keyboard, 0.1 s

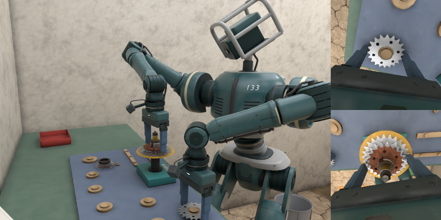R -34 310 920, 1 100 0, -52 1 86, 96. L 80 416 689, -1 100 0, -51 -1 86, 83. Base. Camera 445, 0 20 98, 100 0 0

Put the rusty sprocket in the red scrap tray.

R> x24 L> x11
